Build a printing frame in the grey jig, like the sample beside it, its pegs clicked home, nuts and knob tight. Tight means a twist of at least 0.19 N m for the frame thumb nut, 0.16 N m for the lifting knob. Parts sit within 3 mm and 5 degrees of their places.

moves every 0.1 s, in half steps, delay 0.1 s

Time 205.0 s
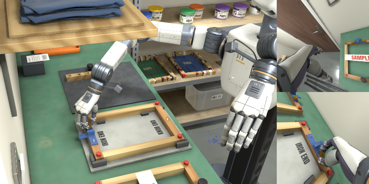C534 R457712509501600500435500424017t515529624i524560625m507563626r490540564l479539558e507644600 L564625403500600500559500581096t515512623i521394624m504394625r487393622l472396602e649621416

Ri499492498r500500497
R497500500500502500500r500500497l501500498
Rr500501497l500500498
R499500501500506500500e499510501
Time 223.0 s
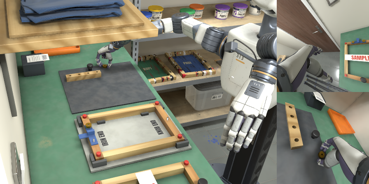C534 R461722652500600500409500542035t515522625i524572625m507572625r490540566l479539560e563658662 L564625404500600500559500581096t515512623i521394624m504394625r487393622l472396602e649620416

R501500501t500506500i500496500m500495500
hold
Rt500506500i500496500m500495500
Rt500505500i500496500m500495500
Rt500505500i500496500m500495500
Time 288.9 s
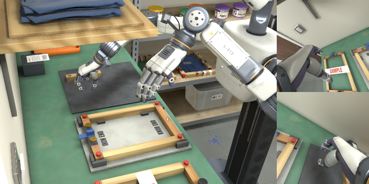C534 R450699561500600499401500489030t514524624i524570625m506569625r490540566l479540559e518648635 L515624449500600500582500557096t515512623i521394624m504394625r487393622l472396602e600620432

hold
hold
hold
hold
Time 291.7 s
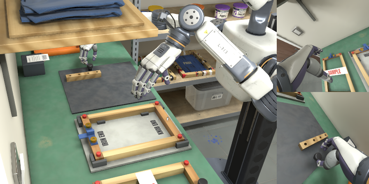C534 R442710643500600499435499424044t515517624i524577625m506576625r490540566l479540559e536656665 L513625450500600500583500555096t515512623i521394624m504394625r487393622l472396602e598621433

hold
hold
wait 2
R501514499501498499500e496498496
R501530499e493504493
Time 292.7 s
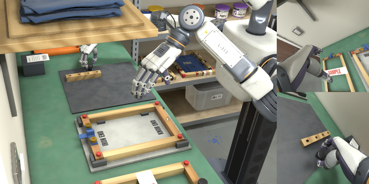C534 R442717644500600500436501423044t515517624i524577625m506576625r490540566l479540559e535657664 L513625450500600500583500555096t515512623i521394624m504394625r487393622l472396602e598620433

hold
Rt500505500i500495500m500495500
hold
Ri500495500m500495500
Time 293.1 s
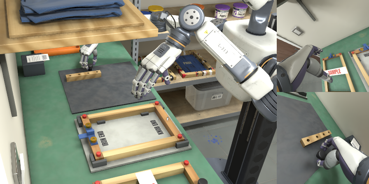C534 R442718644500600500436500423039t515520624i524574625m506574626r490540566l479540559e535658663 L513625450500600500583500555096t515512623i521394624m504394625r487393622l472396602e598620433

Rt500503500i500495500m500495500
Rt500503500i500495500m500495500
Rt500503500i500495500m500495500
Rt500503500i500495500m500494500
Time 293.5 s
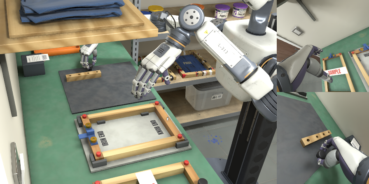C534 R442718644500600500436500423029t516524624i524568625m506568626r490540566l479540559e535658663 L513625450500600500583500555096t515512623i521394624m504394625r487393622l472396602e598620433

Rt499499500i500495500m500499500
Rt500505499i499499499m500498498r500500499
Rt501512498i499498499m500496498r500500497l500500498
Rt501514497i499497499m500495498
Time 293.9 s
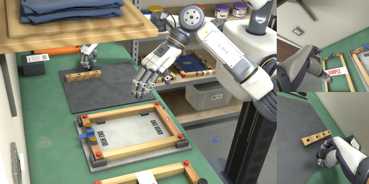C534 R442717644500600500436500423027t515523624i524565625m506566625r490540566l479540559e535658663 L513625450500600500583500555096t515512623i521394624m504394625r487393622l472396602e598620433

Ri499495498r500500497l501500497
Rt501512497i499493498m500493497r500500497
Rr500500497l501500498
Rt501513497r500500497l500500498
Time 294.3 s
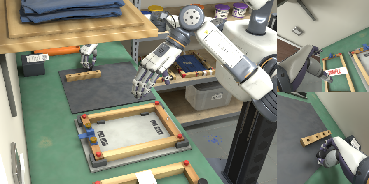C534 R442718644500600500436500423026t515525624i524566625m506566625r490540562l479540556e535658663 L513625450500600500583500555096t515512623i521394624m504394625r487393622l472396602e598620433

Rm500493498r500500497l500500498
R501480499t501514497l500500498
R503448497500498500500r500501498l500501498
R517418480500492500500i499493499
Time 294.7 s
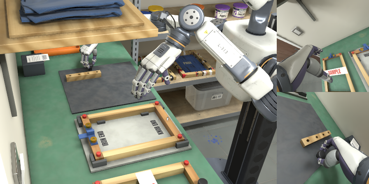C534 R442715644500600500436501423025t515525624i524566625m507566625r490540559l479540553e535657664 L513625450500600500583500555096t515512623i521394624m504394625r487393622l472396602e598620433

R538410453500480500500
R560426428500468500500i499493498r499501499l500501499
R577460408500460500500e527482530
R584488398499456499500e523490523
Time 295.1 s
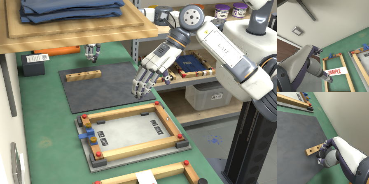C534 R451699633500600501449501414025t515525624i524565625m507566625r490541557l478541552e539652669 L514625450500600500583500555096t515512623i521394624m504394625r487393622l472396602e598620433

R589498394499454499500r500501499e514496514
R589502394499454499500e506504506
R589502394499454499500e500502500
R589502394499454499500
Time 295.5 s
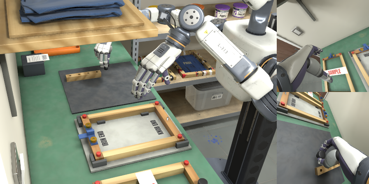C534 R469699612499600501479501402025t515525624i524565625m507565625r490542556l478542551e543651673 L513625450500600500583500555096t515512623i521394624m504394625r487393622l472396602e598620433

R587500392499454499500
R587502392499452499500
R587502392499452499500
R589500394499454499500e464506462
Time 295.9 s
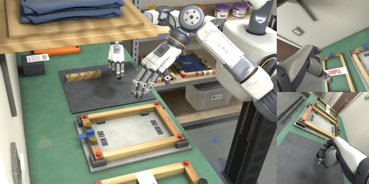C534 R487699590499600500512501401025t515525624i524565625m507565625r490542556l478542551e540652670 L513625450500600500583500555096t515512623i521394624m504394625r487393622l472396602e598620433

R587500395501456499500e462502459
R586500396500456500500e456502448
R586500396499454499500
R587498395499454499500
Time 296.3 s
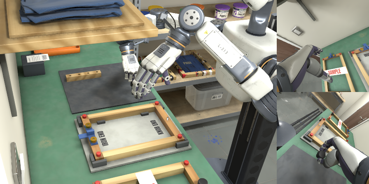C534 R505699569499600501542501409025t515525624i524565625m507565625r490542556l478542551e533653661 L513625450500600500583500555096t515512623i521394624m504394625r487393622l472396602e598621433

R589502394500454500500
R587500395500456500500e452508407
R587500395499454499500e453504391
R584500398499456499500
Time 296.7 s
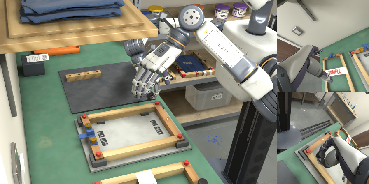C534 R523699548499600501569501428025t515525624i524565625m507565625r490542556l478542551e523655644 L513625450500600500583500555096t515512623i521394624m504394625r487393622l472396602e598620433

R583500399500456500500
R568506418500466500500
R544516447500478500500
R520520477499490499500
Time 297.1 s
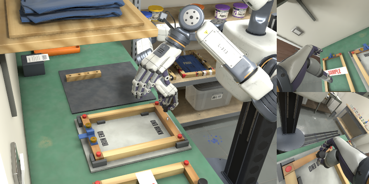C534 R539700529499600501586501449025t515525624i524565625m507565625r490542556l478542551e516657621 L513625450500600500583500555096t515512623i521394624m504394625r487393622l472396602e598621433

R507514493
hold
R500500500500500500500
hold
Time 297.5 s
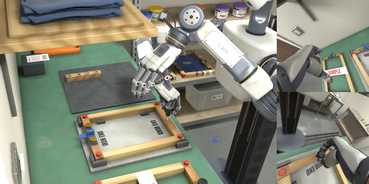C534 R540702528500600500588500452025t515525624i524565625m507565625r490542556l478542551e516659617 L513625451500600500583500555096t515512623i521394624m504394625r487393622l472396602e598621433

hold
hold
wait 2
R500504500
R501508501
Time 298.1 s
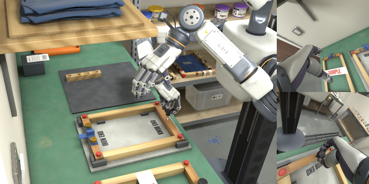C534 R540702528500600500588500452025t515525624i524565625m507565625r490542556l478542551e516659617 L513625450500600500583500555096t515512623i521394624m504394625r487393622l472396602e598621433

R500512503501500501500
R500514503e500498503
R500512500
R500510500
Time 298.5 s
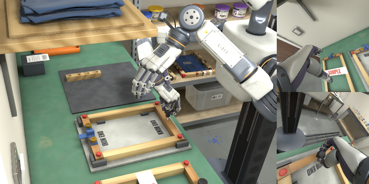C534 R540704528499600501588501452025t515525624i524565625m507565625r490542556l478542551e516659617 L513625450500600500583500555096t515512623i521394624m504394625r487393622l472396602e598620433

R501508499
R500508500
R500508500
R500510500
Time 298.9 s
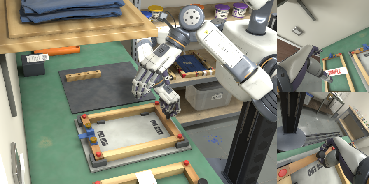C534 R540706528499600501588501452025t515525624i524565625m507565625r490542556l478542551e516660617 L513625450500600500583500555096t515512623i521394624m504394625r487393622l472396602e598620433

R500510500
R500508500
hold
hold
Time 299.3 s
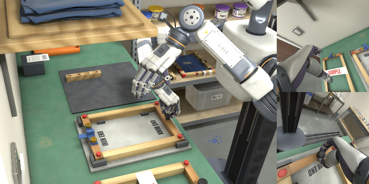C534 R540708528499600501588501452025t515525624i524565625m507565625r490542556l478542551e516661617 L513625450500600500583500555096t515512623i521394624m504394625r487393622l472396602e598620433

R499502501499500499500
R499502501499508499500
R499502501499538499500
R499502501500572500500
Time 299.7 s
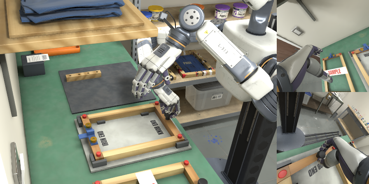C534 R540708528500600500586500448025t515525624i524565625m507566625r490542556l478542551e516661618 L514625450500600500583500555096t515512623i521394624m504394625r487393622l472396602e598620433

R499502501500592500500m499493498r500501499e509480565
R499502501500596500500t502515497
R499502501500594500500e509488542
R500502500499592501500e510518530
